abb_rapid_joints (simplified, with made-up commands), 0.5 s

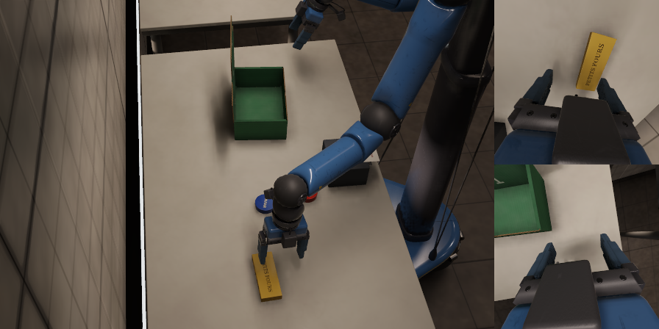R joints -1 -27 138 -1 -85 1, 356 -220 1035, 43 -1 -90, 0 -100 1, 88. L joints 40 25 72 -2 -91 59, 485 556 967, 6 10 -99, 99 15 8, 88. Torso joints 834. Base. Camera 628 1417 2299, -4 -66 -75, -100 7 0
T_ROB_R: MoveAbsJ [-0.8,-26.8,137.9,-1.2,-85.5,0.6], v10, fine, tool0;
T_ROB_R: g_MoveTo 87.9;
T_ROB_L: MoveAbsJ [39.5,24.9,72.0,-1.8,-90.5,59.3], v10, fine, tool0;
T_ROB_L: g_MoveTo 88.0;
Set_torso [834.4];
Set_base [0.0,0.0,0.0];

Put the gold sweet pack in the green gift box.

T_ROB_R: MoveAbsJ [2.5,-26.6,137.3,0.7,-85.2,-2.2], v100, fine, tool0;
T_ROB_L: MoveAbsJ [38.6,24.0,74.1,-2.4,-91.5,60.2], v80, fine, tool0;
Set_base [-5.4,47.0,-3.7];
